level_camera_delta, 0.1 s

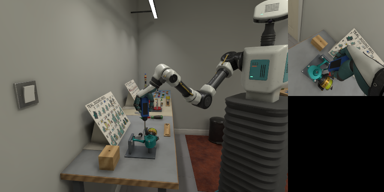R -2 258 843, 2 100 1, -100 2 -4, 36, tips 11 20 124, 21 69 125, 5 72 125, -12 75 121, -28 69 109. Base. Camera 1300, 0 21 98, 100 2 0

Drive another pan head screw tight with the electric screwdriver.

R500496500501487501485t518543482i498482494m500488496r500495499l500500500 B500500500
